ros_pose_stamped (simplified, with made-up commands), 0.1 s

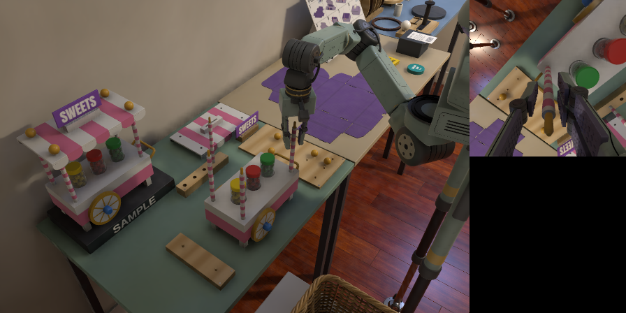R 538 140 237, 0 0 -100, 82 57 0, 26. Base. Camera 237 963 936, 38 -65 -66, -87 -49 -3
pose: {position: {x: 0.5376, y: 0.1396, z: 0.2367}, orientation: {x: -0.463, y: -0.886, z: -0.002, w: 0.000}}
gripper: {position: 0.0261}
base: {forward: 0.0000, left: 0.0000, turn_left: 0.000}

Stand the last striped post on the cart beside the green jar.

pose: {position: {x: 0.5371, y: 0.1398, z: 0.2702}, orientation: {x: -0.463, y: -0.886, z: -0.002, w: 0.000}}
base: {forward: -0.0002, left: 0.0001, turn_left: 0.000}
